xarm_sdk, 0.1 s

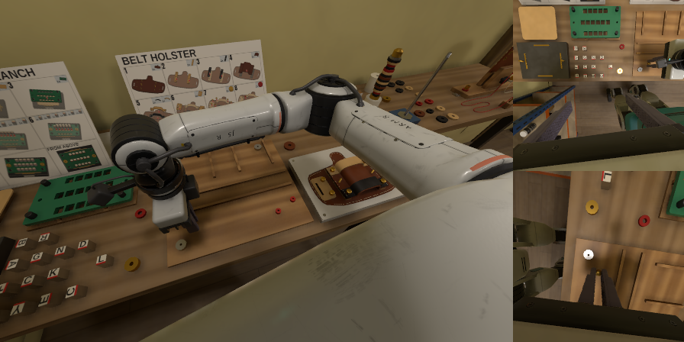R 367 28 40, 0 0 -100, 99 -13 0, 13. L 300 309 314, 0 0 -100, 0 -100 0, 128. Base. Head -25 52. Camera 138 -32 473, 56 -26 -79, -43 -90 0
right.set_servo_cartesian([367.2, 27.7, 39.8, 180.0, 0.0, 82.5])
right.set_gripper_position(85)
left.set_servo_cartesian([300.0, 309.4, 314.3, 180.0, 0.0, 0.1])
left.set_gripper_position(850)
base.move(0.0, 0.0, 0.0)
head.move(-25.4, 51.9)

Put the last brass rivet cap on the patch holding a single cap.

right.set_servo_cartesian([364.9, 11.1, 73.8, 180.0, 0.1, 82.6])
right.set_gripper_position(0)
left.set_servo_cartesian([299.9, 309.4, 314.3, 180.0, -0.1, 0.1])
base.move(0.1, 0.0, 0.0)
head.move(-25.2, 51.8)
